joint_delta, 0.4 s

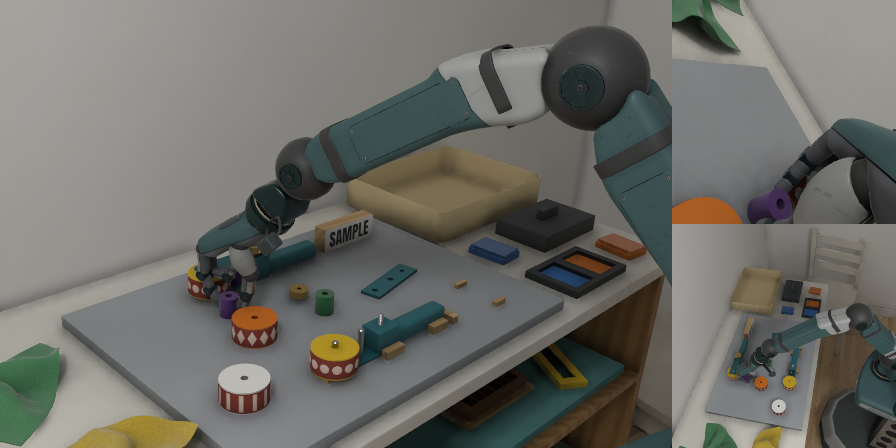R joints -31 32 91 20 -9, 606 336 864, 6 -7 -100, 79 61 0, 13, tips 15 27 124, 15 67 125, 6 44 74. Torso joints 480. Camera -310 691 1400, 80 -45 -40, -47 -88 4

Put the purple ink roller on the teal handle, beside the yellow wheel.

R500499499503500494t501504499i501495499m500499499
